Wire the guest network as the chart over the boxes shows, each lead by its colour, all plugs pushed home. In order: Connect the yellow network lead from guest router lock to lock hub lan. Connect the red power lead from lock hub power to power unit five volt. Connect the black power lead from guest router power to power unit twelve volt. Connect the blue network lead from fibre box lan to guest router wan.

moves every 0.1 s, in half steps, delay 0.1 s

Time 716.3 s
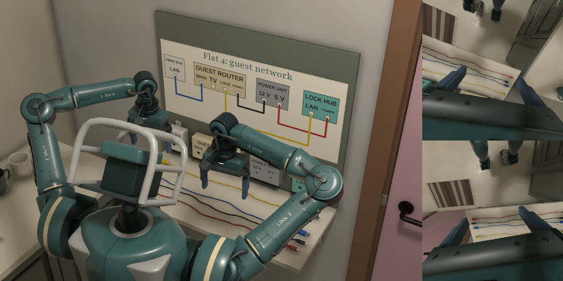C533 R503739548500600500409499541110e562698503 L448732595501600500409501540110e377683570

hold
B503502499
B512506496
B523511492
B534517488
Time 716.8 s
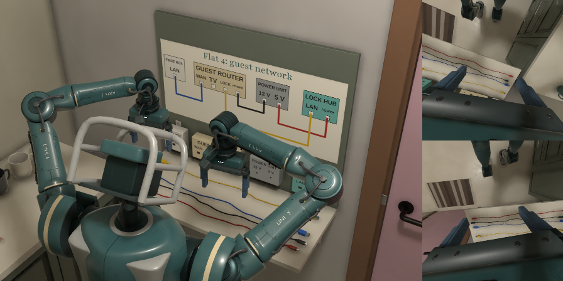C533 R504738550500600501409499541110e562698505 L449731598501600500409501541110e378683573

B543521485
B550524483
B555526482
B556528481
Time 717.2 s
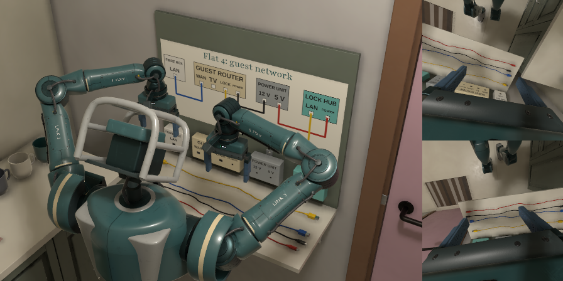C533 R507739573500600501411499546110e562698525 L454732624501600500411501546110e382683603

B555527481
B552525482
B547522484
B538519486
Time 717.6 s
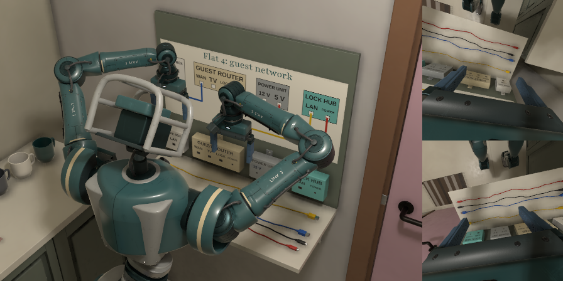C533 R511739596500600500414499551110e563698544 L462732649501600500414501551110e388683632

B529515490
B518509494
hold
hold
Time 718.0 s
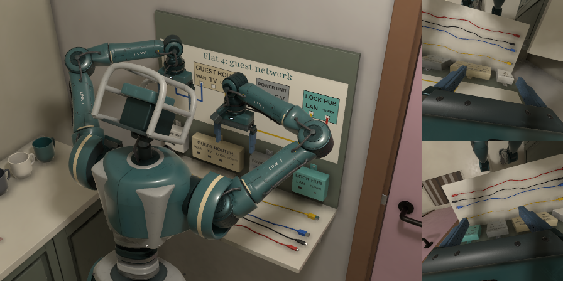C533 R513739604500600500415500553110e564698552 L465732659501600499415501553110e391683643

hold
hold
hold
hold
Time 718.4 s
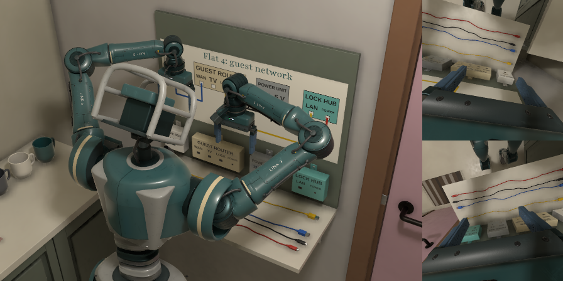C533 R513739603500600500415499553110e564698551 L464732658501600500415501553110e391683643

hold
hold
hold
R511510499500508500500 L494512503501492499500
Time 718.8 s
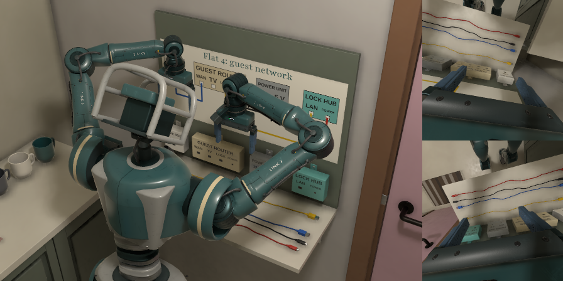C533 R513739603500600500415499553110e564698551 L464732658501600500415501553110e391683643

R522522496503516500500 L489524506501484499500
R535532494506524500500 L485536511501476496500
R545540492506532500500 L484546512501468496500
R549546490504536501500 L479552514501464496500e470530516
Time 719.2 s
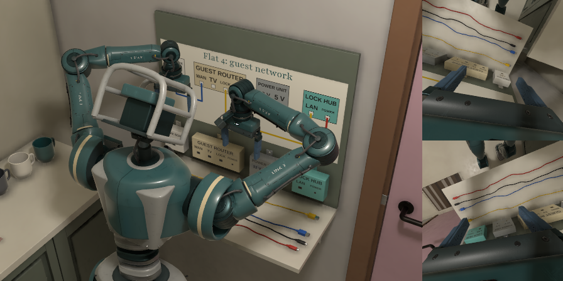C533 R520745602500600504426498567110e568702545 L461739660503600501407502536110e386686644

R552546490506536500460 L478552515503464494460
R551546492504536498460 L477552514504464496460
R549546490504536498460 L477550514504464496460e470534516
R552546490506536500460 L478552515503464494460e468542520
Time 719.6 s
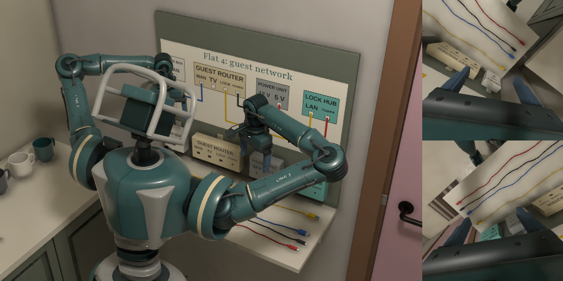C533 R531756600501600507447495585090e573709537 L456751663506600505401505509087e379693647

R552546490506536500460 L478554515503464494460e470542516
R552546490506536500460 L477552514503464494460e472536510
R552546490506536500460 L477550514503464494460e471538509
R552546490504536498460 L475552515503464497463e476542511
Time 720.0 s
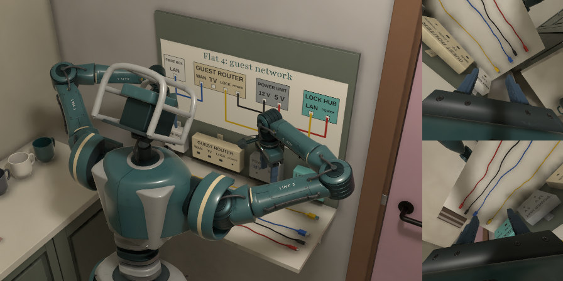C533 R542766598503599511473491596054e576716527 L451762666508599508402510482051e373701650

R550548489504536498500 L478552515503464497500e476538508
R552546490506536500500 L478552515503464494500e476538505
R552546490507534498500 L477552514503464494500e476540505
R552546490507534498500 L477552514503464494500e478540504
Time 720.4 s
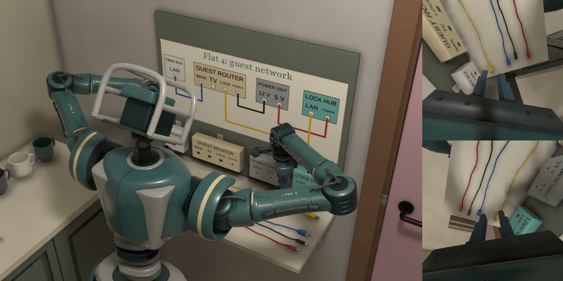C533 R552775597506599513497488599023e577720522 L447773669509599512410513459023e369708651

R552546490506536500500 L478552515504464496500e480542504
R552546490506536500500 L477552517504464496500
R551548492504536498500 L477552517503464494500
R551554497504536498500 L483558519503464494500e492534503
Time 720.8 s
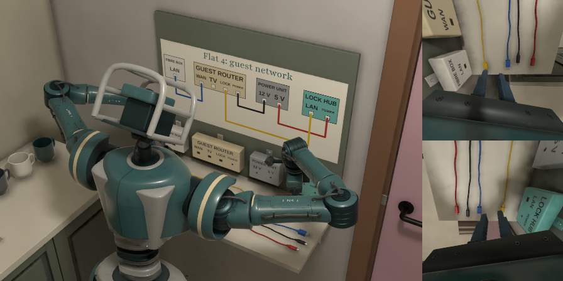C533 R563785595510598515523483596023e577726515 L442784673509598517425518436023e365717652

R553560507506534500500 L490564526501466496500e502536510
R548560519506528500500 L500564535503470497500
R538556526504522498500 L510560539503476497500
R525544526501514499500e505500534 L514548532501484499500
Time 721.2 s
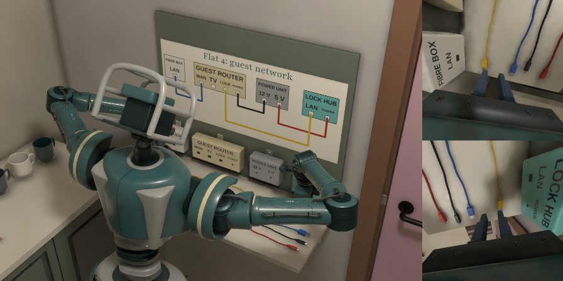C533 R575799598514598515547480586023e578730518 L441799680507598520445521419023e367724655

R517532520501508499500 L511532524501492499500
R509518514503504500500 L508518515501496499500
R503510508 L505508507
R502502504500502500500 L503504503
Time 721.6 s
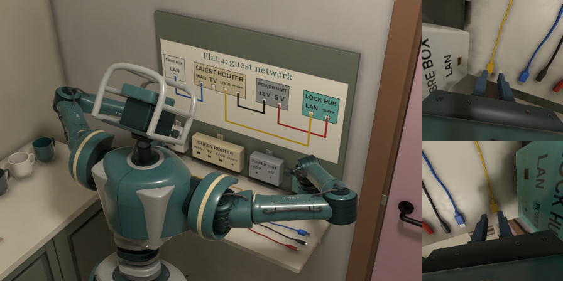C533 R578804601515598515550479584023e578730522 L443804684507598521449521417023e370725657

hold
R500500500
L500498500500498500500
hold
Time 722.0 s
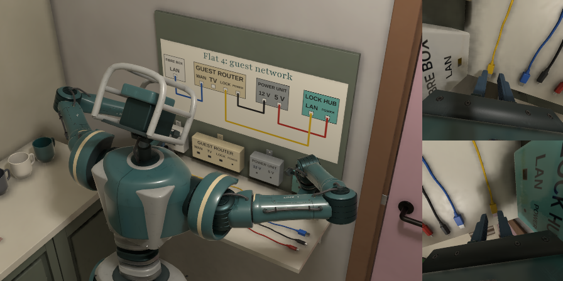C533 R578804602515598515551480583023e578730523 L443805684507598521450521416023e371726657

L500500500
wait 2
R502510504 L502508504500502500500
R505520510501500499500 L505518510
R505530513 L506530514500502500500
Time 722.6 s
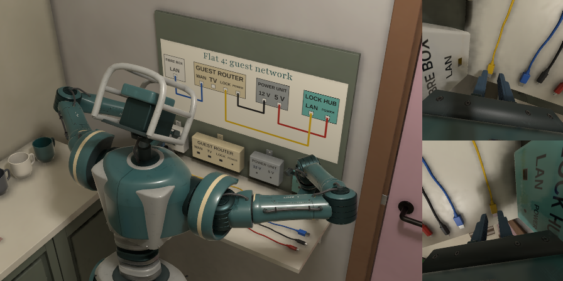C533 R578806602515598515551479583023e578731524 L443806685507598521449521417023e372726658

R505534510501502499500 L505536515
R503530506 L502530510501502499500
R500522503 L501522501
R499514501 L500514500
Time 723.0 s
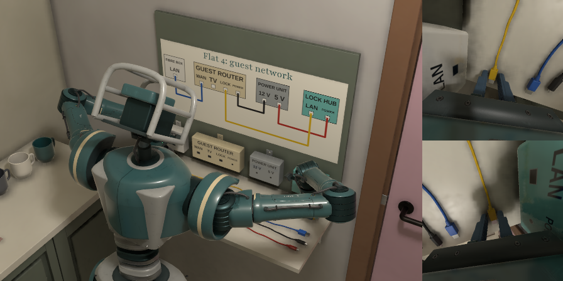C533 R579813604516598515552479583023e579733527 L444812687508597521448522417023e374729659

R500506500 L500508500
L500504500
R500506500500500500478 L500504500500500500477
hold
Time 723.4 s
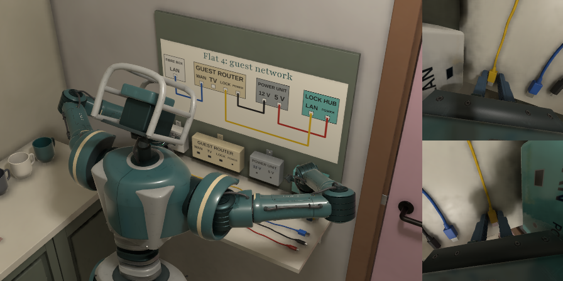C533 R579813604516597516552478583022e579733527 L444814687508597522448522417023e374729659

hold
hold
hold
R500502497 L498502496
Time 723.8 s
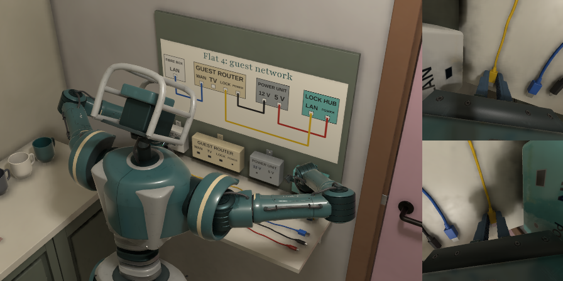C533 R578813604516597516552478583016e579733527 L444814687508597522448522417016e374729659

R495502490 L495500490
R491502483 L491500483
R486502479 L488502478
R489504482499500501500 L491502483
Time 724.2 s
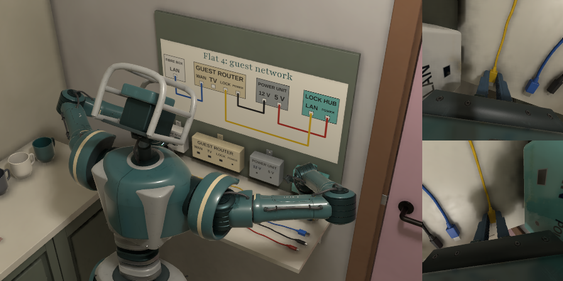C533 R577813602516597517552477583015e579733524 L443813685508597522448523417015e371729658

R494504489499500501510 L495502490499500501510
R497504494499500501508 L498504496497500500508
hold
L500500500500500500500
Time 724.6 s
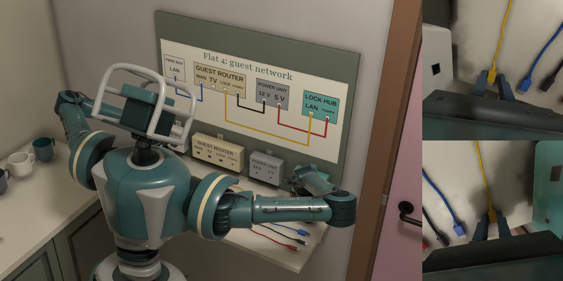C533 R576813600516597516552478583023e578733523 L442814683508597521448522417024e371729658

R499502499499500499500 L500500500500500503500
R499502499490502496500 L500500500499498510500
R499502499481502494500 L500500500498498520500
R500504500477502493500 L501502501497498524500
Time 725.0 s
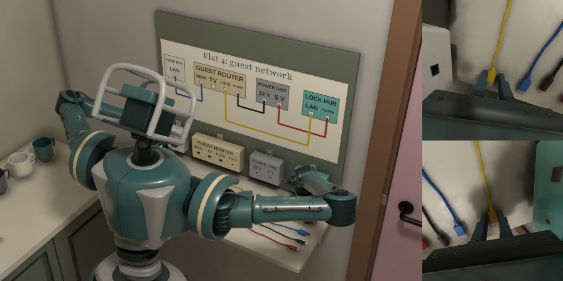C533 R576813600518598511552481583023e579733527 L442814683503598520448519417023e375728659

R501504501474504493500e497488560 L501502501496496526500
R501504501475504491500 L500502500497498527500
R500504503477502493500 L500502500498500526500
R500504503481500494500 L501502501498500520500
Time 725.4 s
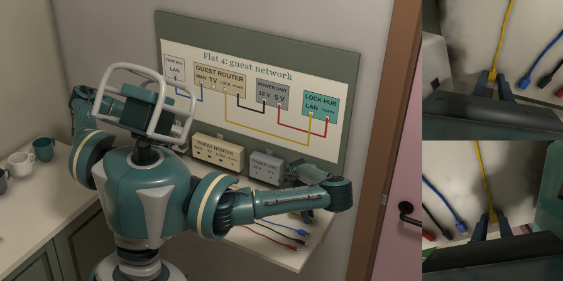C533 R576814600524597492553494585023e578731540 L442814683483597518447506416023e387727663

R499504501488500495500 L501504501498498514500
R499504501494500497500
hold
hold
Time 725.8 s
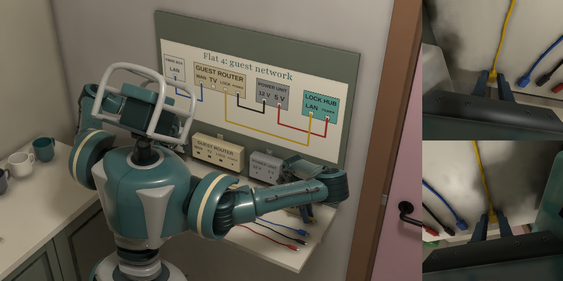C533 R576814600527595483553500585023e577731544 L442814683474595516447500415023e391727664

R499504501501500501477 L500502500500500500477
hold
R500504500
hold
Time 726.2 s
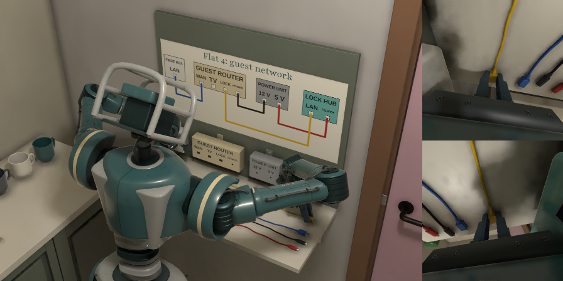C533 R576814601527595484553500585015e577731544 L442814683474595516447500415015e391727664

hold
hold
R495484493500492500500 L498482493500508500500
R489458488499484501500 L496456486500516500500
R482426487500480500500 L495426479500520500500
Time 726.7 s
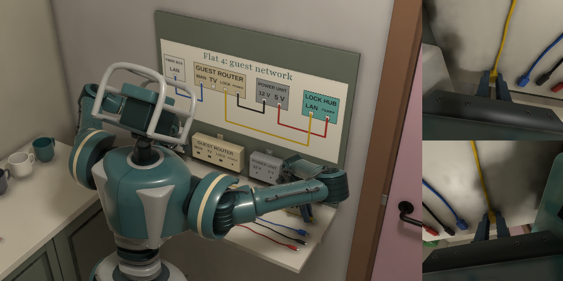C533 R575811600527595485550500587015e577729541 L442812682475595517444500417015e389725663

R478408486500476500500 L496410475500524500500
R475400488500472500500e498458460 L499402472500526500500
R474398490499472501500e495458466 L501398472499526501500
R474396490499472501500e493464472 L503398470499526501500
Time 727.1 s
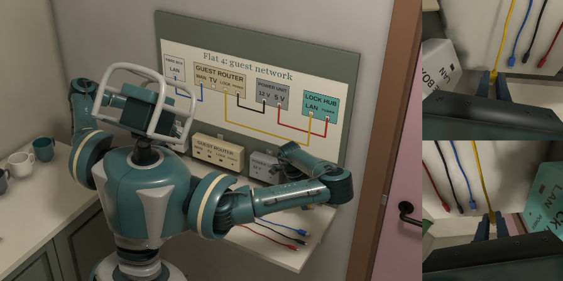C533 R571794597529595490534499594015e577723534 L441794677478595522431501428015e382718660

R473398489499472501500e493466472 L507400469499528501500
R468406487499470501500 L516406458500530500500
R467414486500468500500 L529414448500532500500e508456485
R465432485499464499500 L543432434499534501500e529454489
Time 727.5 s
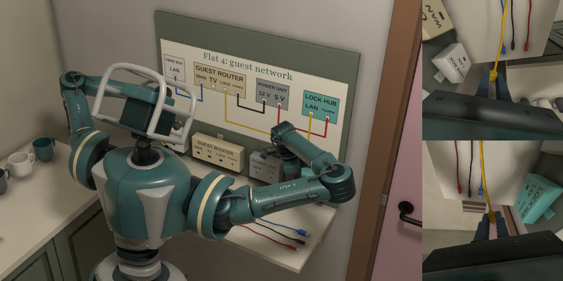C533 R565772594530595497512500599015e576715528 L443772669484595526417501444015e378710656

R464448483497464500500 L556448426499536501500e546458493
R465464482499464501500 L563464422500536500500e556462497
R465474482500466500500 L567474417500536500500e565462497
R465478482500466500500 L570478417499536499500e573466494
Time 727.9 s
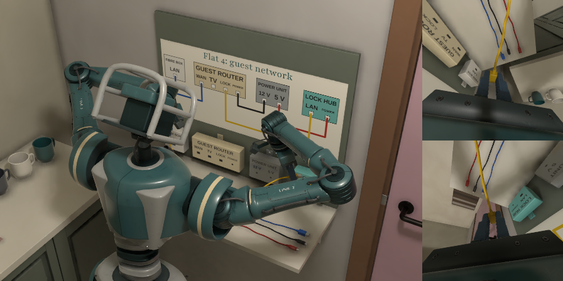C533 R556759590531595506481500598015e575712521 L456759651491595530404500472015e391698654

R467478483499464501500 L570480420499536499500e575470489
R468486487500464503500 L569486427499536499500e576476488
R473500497501464501500 L571498437499536499500e575486489
R488524513500464500500 L569524463499536499500
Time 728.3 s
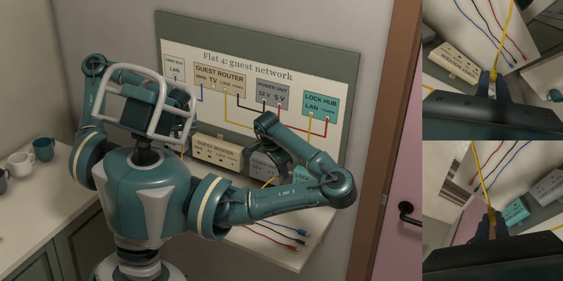C533 R549756587528595514456500590015e574713517 L471756634500595531400500499015e408692652

R503548530499462501500 L565548488500538500500
R518568543499466501500 L555568520500534500500
R527582551500472500500 L546580542499528499500
R531588555501474499500e508524524 L539588552499526499500
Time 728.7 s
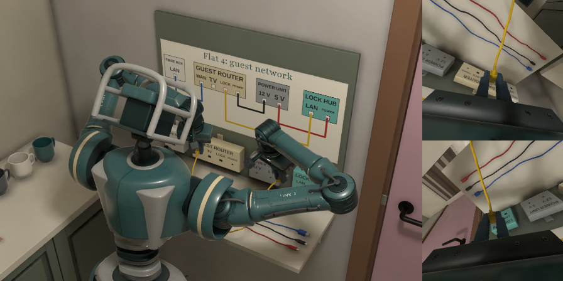C533 R550767594523595520434500575015e576719520 L485767634507595530403500525015e418701655

R533588556501476499500 L535588556501524499500
R534586555500476500500 L533586556501524499500
R532584554500478500500 L533582556501522499500e508548515
R528568547501482499500 L528568550500518500500
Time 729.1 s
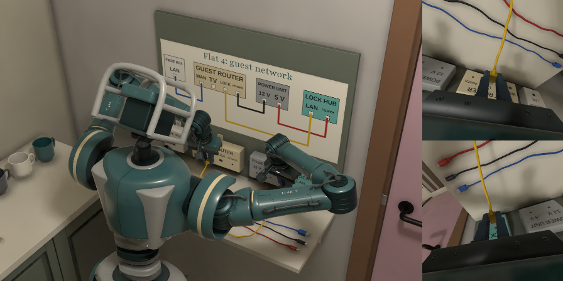C533 R556784605519595523422500563015e577722525 L492784644513595528409500541015e420710659

R522550539503486500500 L522550539500514500500
R517532526501490501500 L516534528501510499500
R511520518500492500500 L511520518501506499500
R506510511 L506510511500504500500
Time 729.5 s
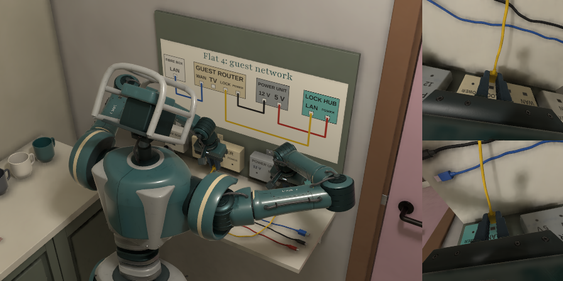C533 R562796614516595526415500553015e578727532 L497796653516595526414500551015e422718661

R503504506 L503506506
R500502503 L500504503
hold
R500500500
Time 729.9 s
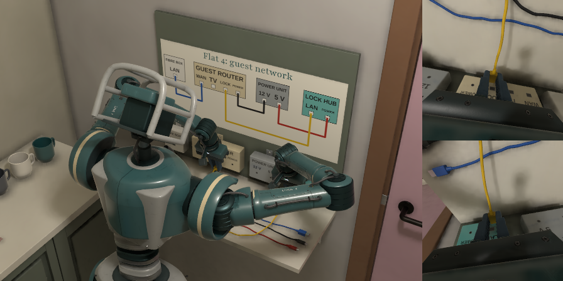C533 R562797615516595526415500552015e578727533 L498797654516595526415500553015e422719661

hold
hold
R503498500 L500500503
R507498498503498500500 L499498507
R511498497504498498500 L498498509501500499500
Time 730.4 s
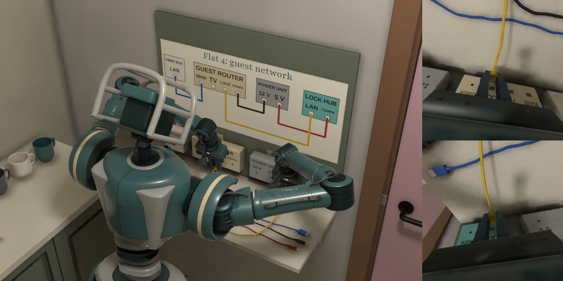C533 R563797615516595527415500552015e578727533 L498797655516595526415500553015e422719661

R513500498503500497500 L496498510
R511498499503500497500 L496500510
R510498501 L499500510
R507500504503500500500 L502500510
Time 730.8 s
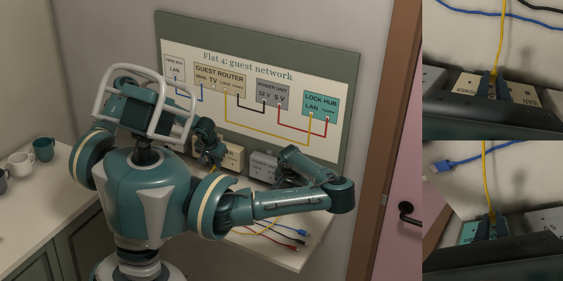C533 R565797614518594529414500551015e578727530 L497797657517595527415500553015e420719661

R506500508 L505500510
R506500511 L508500510
R505500510e499494510 L508500510
R506500508e498490511 L506500508
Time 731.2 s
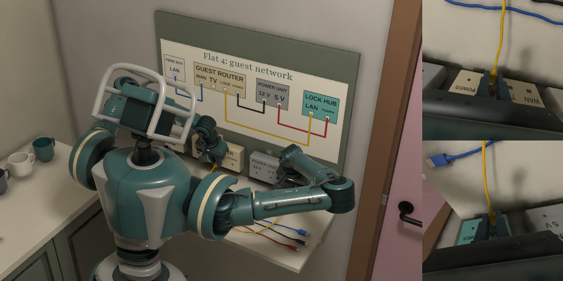C533 R566797616518594530414500552015e578728531 L498797659517595527415500553015e420719661

R506498508e498494511 L505498510
R506498511e499498507 L506500511
R509500514e499502510 L509500514
R509500514 L509500514
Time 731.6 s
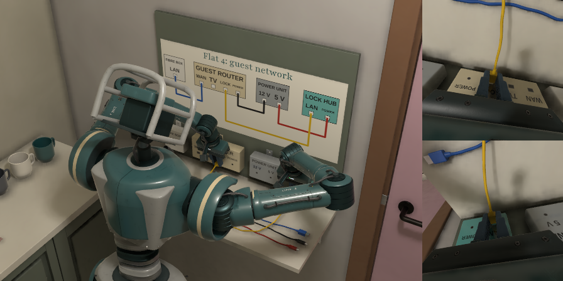C533 R567797617517594529414500552015e578726532 L499797660517595526415500553015e421720661

R509500514 L509500517
R511500518 L512500519
R512500519 L512500519504500498500
L512500519
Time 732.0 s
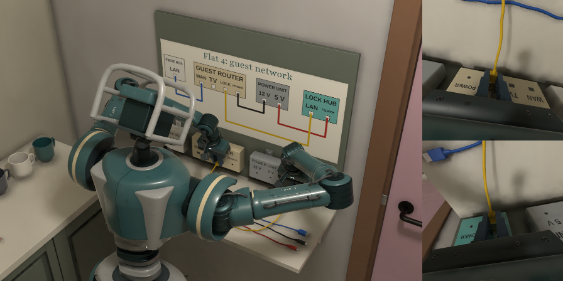C533 R568797619517594529414500552015e578726534 L500797661516595526415500553015e422720661

R506500511 L508500512
R505500507 L505500507
R501500501 L502500504
R499500499 L500500500
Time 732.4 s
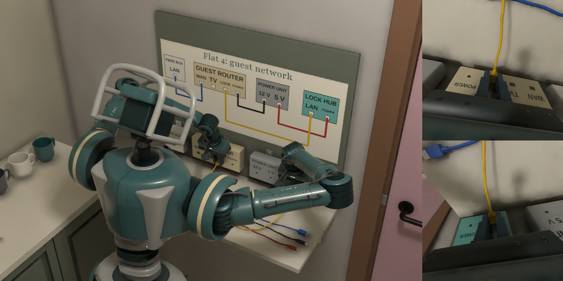C533 R568797619517594529414500552015e578727534 L500797662516595527415500553015e422720661

R498500496 L497500497
hold
hold
R498498496499500499511 L497498497500500500512
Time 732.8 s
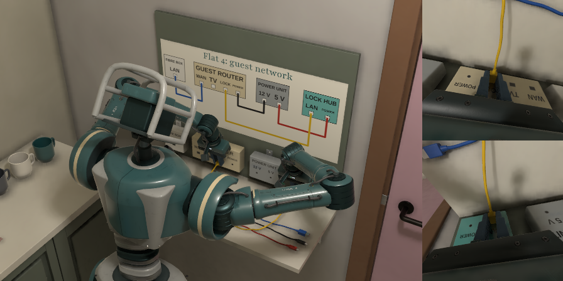C533 R568797619518594530414499552015e578727533 L500797662517595528415500553015e421720661

hold
R498498496500500500500
L500500500
R499498499500502500500 L499494499500496500500
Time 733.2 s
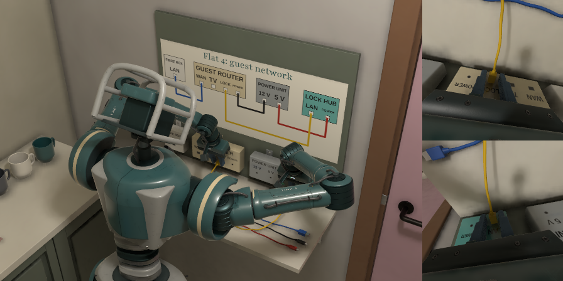C533 R568796618518594530414500552026e578727533 L500797661517595528415500553027e421720661

R495486493500510500500 L492478490500490500500
R492472485500518500500 L482464481500482500500
R489462476500526500500 L466460475500472500500
R487462469499532501500 L454464477500466500500
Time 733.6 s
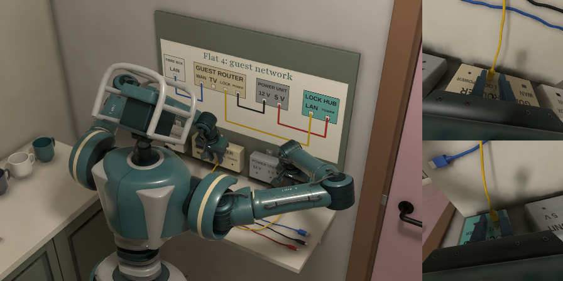C533 R566791615521594527422500562026e578725531 L495790658513595530409500541027e419715661

R487472464499536501500 L441478482499464501500e469474499
R487486458500536500500 L433490485497464500500e466480499
R487492458500536500500 L431494486500464500500
R486494455499536501500 L431494486500464500500
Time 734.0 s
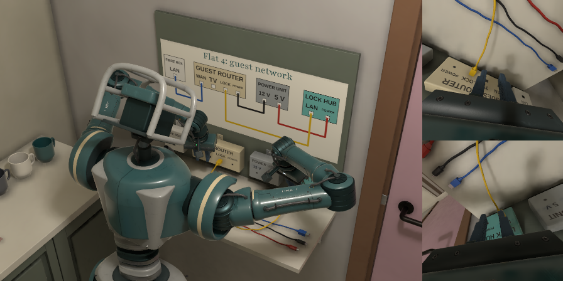C533 R563787606527594521441499581026e578723528 L482787654505595532401501514027e412711660

R486494455499536501500 L430496488499464501500
R486494455500536500500 L430496491499464501500
R488494457500536500500 L430496494499464501500
R491494457500536503500e498494485 L430498496499462501500
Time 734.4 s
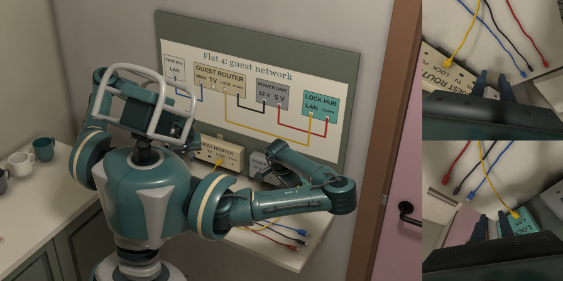C533 R560786596531594512466499594026e578724524 L466786652496595531401501487027e402710661

R492496455500536503500 L431500499500462500500
R496500453499534501500 L431500499500464500500
R498502452499534501500 L429500501499464501500
R500500452500536500500 L429500501499464501500e446502489
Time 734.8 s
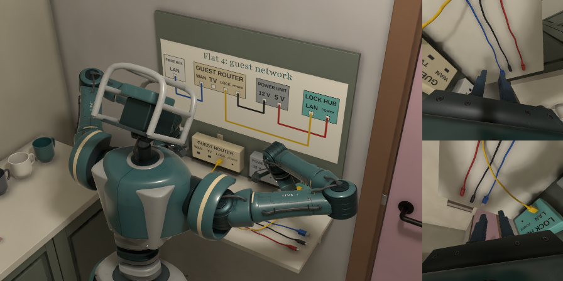C533 R559785586532595504492499600026e577724519 L451786651488595528409501460027e390711660

R499500453500536500500 L429500501500464500500
R498502452499536501500 L431500499500464500500
R499504453499536501500 L431502499499464501500
R499512456497534500500 L435510500499464501500
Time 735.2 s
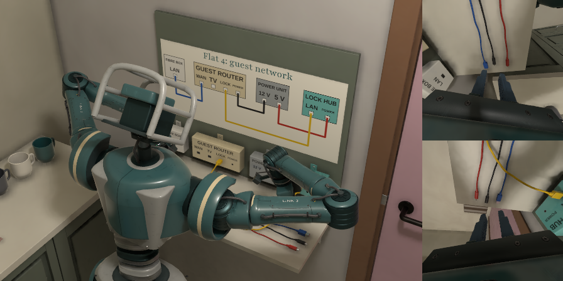C533 R559786577531595496516499599026e577726515 L437786651482595524421501439027e380712657

R497530459497534500500 L439528499500464503500
R495548466500534500500 L450546498501466501500
R496562478500530500500 L469562496500472500500e482544502
R496562486500524500500e503508511 L484564494500480500500
